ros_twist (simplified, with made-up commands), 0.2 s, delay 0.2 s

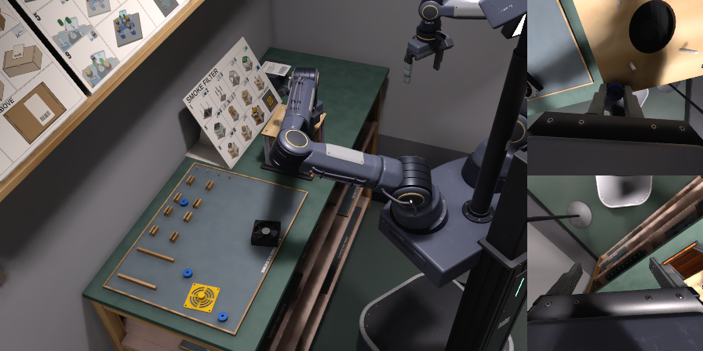R 362 -105 328, 0 0 -100, 0 100 0, 110. L 465 261 173, 0 0 -100, 25 -97 0, 26. Base. Camera -674 1019 1345, 64 -33 -70, -52 -85 -7

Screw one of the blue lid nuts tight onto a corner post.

right_twist: {linear: {x: 0.000, y: 0.000, z: 0.000}, angular: {x: 0.00, y: 0.00, z: 0.00}}
right_gripper: {position: 0.110}
left_twist: {linear: {x: -0.001, y: 0.000, z: -0.002}, angular: {x: 0.00, y: 0.00, z: -0.20}}
left_gripper: {position: 0.041}
cmd_vel: {linear: {x: 0.000, y: 0.000}, angular: {z: 0.00}}
